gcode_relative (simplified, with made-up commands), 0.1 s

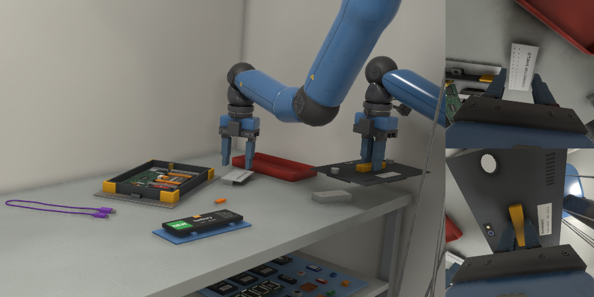R 395 112 954, 0 0 -100, -81 -58 0, 21. L 541 422 910, 0 0 -100, -45 -89 0, 54. Base. Camera -1106 594 1317, 97 -8 -22, -7 -100 6

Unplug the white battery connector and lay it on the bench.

T1 G91 G1 X0.0 Y0.0 Z0.0 A0.0 B0.0 C0.0 S0.0
T2 G91 G1 X-3.1 Y8.1 Z1.6 A0.0 B-0.1 C-3.7 S27.6
